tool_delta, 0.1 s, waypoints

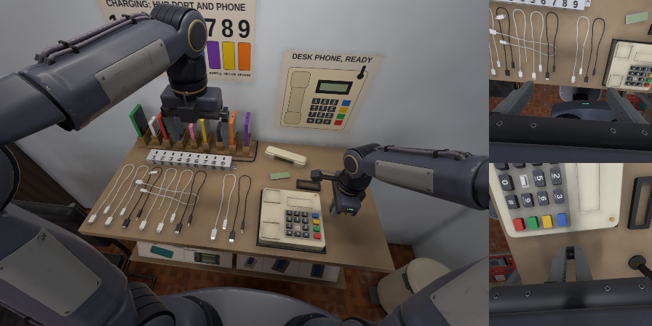R 267 581 325, 0 100 1, 14 -1 99, 12. L -104 344 382, 0 100 0, 99 0 -12, 110. Base. Camera 1511, 0 75 66, 100 0 0

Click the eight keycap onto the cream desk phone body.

R585456492501500500488 L501500500500500500500 B501500500
